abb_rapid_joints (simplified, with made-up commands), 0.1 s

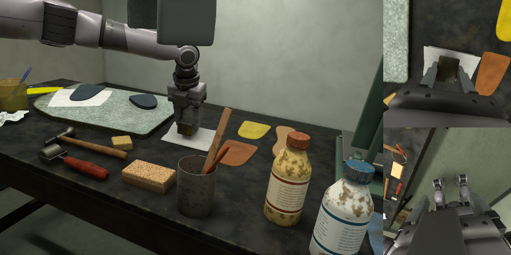R joints 125 9 -89 91 -55 95 -96, 342 3 352, 0 0 -100, 0 -100 0, 94. L joints 78 54 -89 57 76 -70 -125, 557 522 57, 17 19 -97, 74 -67 0, 45. Torso joints 293. Camera 293 -194 357, 33 86 -38, 94 -33 6
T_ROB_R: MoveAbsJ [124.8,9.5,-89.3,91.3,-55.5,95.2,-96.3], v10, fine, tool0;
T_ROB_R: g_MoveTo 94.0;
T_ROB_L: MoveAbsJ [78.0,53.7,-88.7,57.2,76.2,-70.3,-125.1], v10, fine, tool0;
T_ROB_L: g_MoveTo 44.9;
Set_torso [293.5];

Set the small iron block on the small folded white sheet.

T_ROB_R: MoveAbsJ [124.8,9.6,-89.2,91.6,-55.5,95.1,-96.2], v20, fine, tool0;
T_ROB_L: MoveAbsJ [76.6,52.6,-88.5,54.9,76.1,-68.7,-126.0], v100, fine, tool0;
T_ROB_L: g_MoveTo 34.7;
